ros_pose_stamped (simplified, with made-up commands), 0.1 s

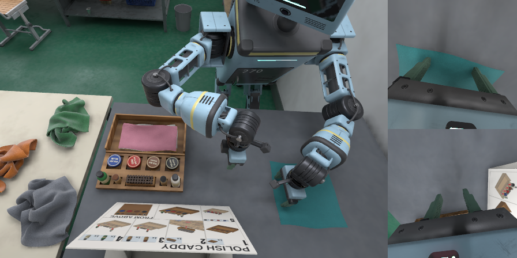R 523 -221 129, 1 0 -100, 100 -10 1, 49. L 615 -7 14, 0 1 -100, -100 8 0, 100. Base. Camera 800 -399 770, -54 8 -84, 7 100 4
right_pose: {position: {x: 0.5231, y: -0.2206, z: 0.1286}, orientation: {x: 0.741, y: 0.671, z: 0.002, w: 0.004}}
right_gripper: {position: 0.0492}
left_pose: {position: {x: 0.6153, y: -0.0066, z: 0.0137}, orientation: {x: -0.677, y: 0.736, z: 0.002, w: 0.003}}
left_gripper: {position: 0.0996}
base: {forward: 0.0000, left: 0.0000, turn_left: 0.000}

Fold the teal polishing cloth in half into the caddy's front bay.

right_pose: {position: {x: 0.5232, y: -0.2208, z: 0.1280}, orientation: {x: 0.741, y: 0.671, z: 0.002, w: 0.004}}
left_pose: {position: {x: 0.6148, y: -0.0088, z: 0.0167}, orientation: {x: -0.677, y: 0.736, z: 0.002, w: 0.003}}
left_gripper: {position: 0.0966}
base: {forward: 0.0001, left: -0.0002, turn_left: 0.000}
